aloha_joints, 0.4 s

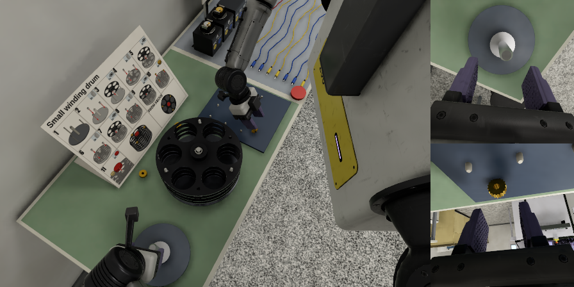R joints 11 60 -75 107 70 -59 -113, 126 -287 72, -49 27 -83, -47 -88 -1, 44. L joints 20 32 -45 100 52 -83 123, 416 147 164, -5 -31 -95, -99 17 0, 62. Torso joints 563. Base. Camera 243 225 880, 1 -46 -89, -100 -1 -1
[0.353, 0.551, -0.783, 1.753, 0.903, -1.440, 2.145, 0.66, 0.188, 1.049, -1.317, 1.864, 1.229, -1.031, -1.966, 0.47, 0.563, 0.000, 0.000, 0.000]

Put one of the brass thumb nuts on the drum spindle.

[0.353, 0.551, -0.783, 1.753, 0.903, -1.440, 2.145, 0.66, 0.183, 0.993, -1.322, 1.768, 1.231, -1.017, -1.994, 0.47, 0.563, 0.000, 0.000, 0.000]
